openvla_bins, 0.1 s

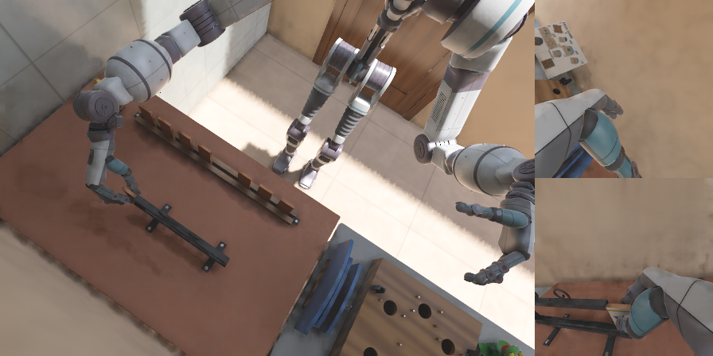R -391 49 835, 46 64 62, -59 74 -32, 4, tips 22 44 153, 31 67 155, 6 69 155. L 423 132 606, -99 8 -12, -10 -98 18, 119, tips 21 13 152, 30 -130 154, 6 -130 154. Base. Camera 977, 15 -35 -92

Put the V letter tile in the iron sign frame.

133 132 128 128 128 129 0 128 128 128 128 128 128 128 128 128 128 128 128 128 128 128 255 128 128 128 128 128 128 128 128 128 128 128 128
